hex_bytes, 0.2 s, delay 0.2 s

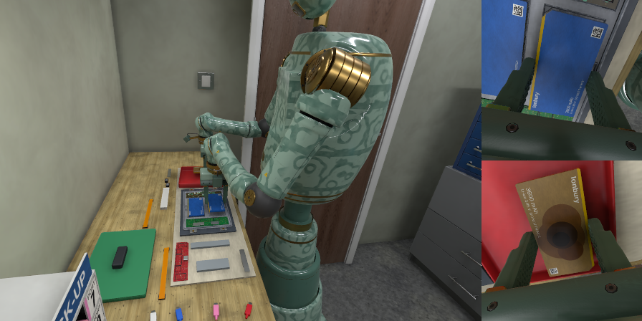R -129 500 1044, 1 100 0, -15 0 99, 55. L -60 504 784, 0 100 0, 98 0 20, 55. Base. Camera 549, 3 40 92, 100 -6 0

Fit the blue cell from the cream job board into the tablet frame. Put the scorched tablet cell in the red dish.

8008008008008008009258088038177FB7FC7FE5CF800800800
